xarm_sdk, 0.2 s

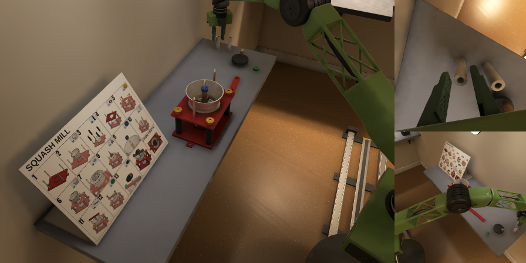R 1081 -290 52, 0 0 -100, -54 -84 0, 33. Base. Camera 247 839 855, 45 -53 -72, -75 -66 1
arm.set_servo_cartesian([1081.1, -290.2, 52.4, 180.0, 0.0, -32.7])
arm.set_gripper_position(273)
base.move(0.0, 0.0, 0.0)

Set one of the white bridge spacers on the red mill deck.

arm.set_servo_cartesian([1081.1, -290.3, 38.7, 180.0, -0.1, -32.7])
base.move(0.0, 0.1, 0.0)
